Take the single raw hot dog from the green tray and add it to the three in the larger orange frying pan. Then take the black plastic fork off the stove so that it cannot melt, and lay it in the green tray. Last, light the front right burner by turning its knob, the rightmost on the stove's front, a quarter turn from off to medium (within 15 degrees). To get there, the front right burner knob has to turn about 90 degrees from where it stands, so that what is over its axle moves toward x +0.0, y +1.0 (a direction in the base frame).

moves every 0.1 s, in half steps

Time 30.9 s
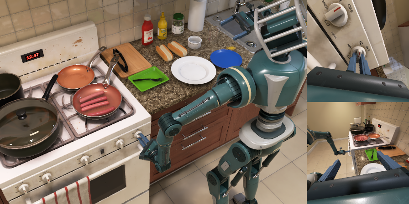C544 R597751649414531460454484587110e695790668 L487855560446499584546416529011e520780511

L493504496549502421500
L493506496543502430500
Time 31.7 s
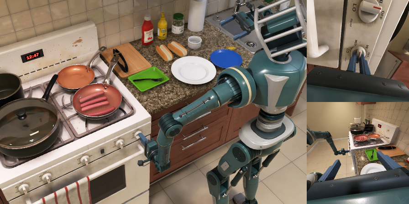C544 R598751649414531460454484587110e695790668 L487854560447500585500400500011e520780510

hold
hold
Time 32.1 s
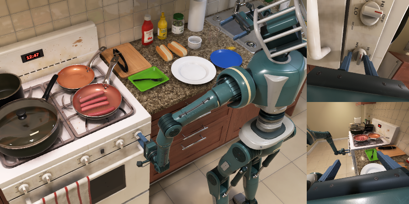C544 R597751648414531460454484587110e695790668 L486856559447501585499400501036e520780510

hold
L506500490
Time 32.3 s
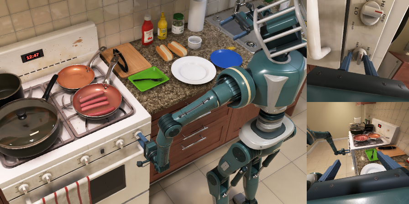C544 R597751648414531460454484587110e695790668 L486856559447501585499400501036e520780510

L518500471
L533500449500500502540e504502491
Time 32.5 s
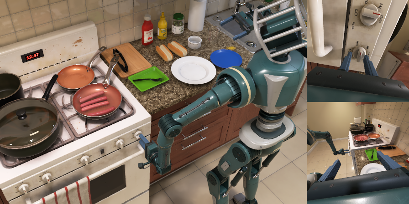C544 R597751648414531460454484587110e695790668 L488856556447501585499400501036e520780509

L543500432500500500540e505504488
L542500433502500500540
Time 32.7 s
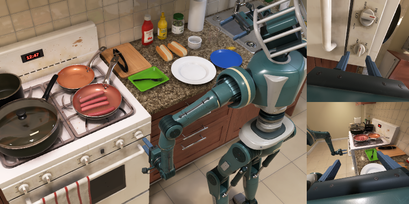C544 R597751648414531460454484587110e695790668 L494856547447501585499400501053e521780508

L532500445502500500540
L521502466500500500540
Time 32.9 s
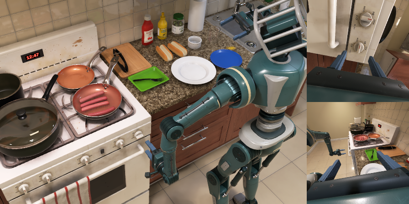C544 R597751648414531460454484587110e695790668 L497856542447500585499400500071e522781507

L509500487500500500540
L502500500500500500535
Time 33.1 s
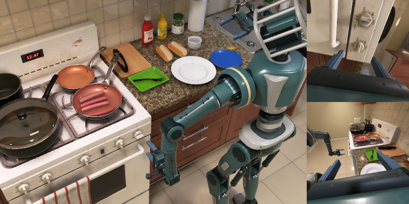C544 R597751648414531460454484587110e695790668 L498856541447500585499400500084e522781506

hold
L500500500
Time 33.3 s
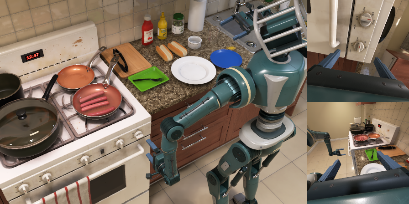C544 R597751648414531460454484587110e695790668 L498856541447500585499400500107e522781506

hold
hold
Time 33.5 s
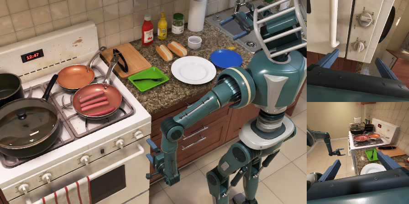C544 R597751648414531460454484587110e695790668 L498856541447500585500400500110e522781506

hold
hold
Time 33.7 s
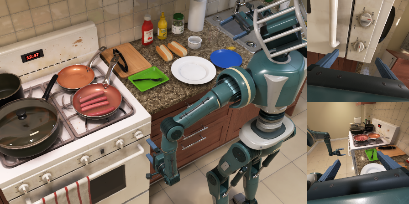C544 R597751648414531460454484587110e695790668 L498856541447500585499400500110e522781506

hold
hold
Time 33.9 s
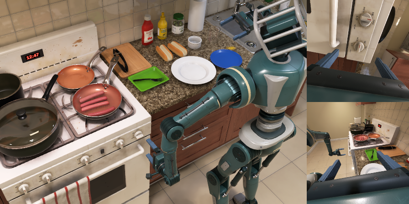C544 R597751648414531460454484587110e695790668 L498856541447500585499400500110e522781506

hold
hold
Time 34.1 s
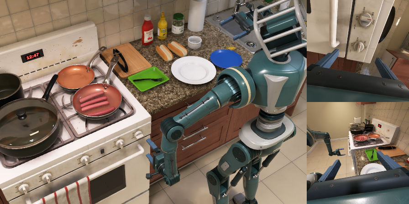C544 R597751648414531460454484587110e695790668 L498856541447500585499400500110e522781506

done
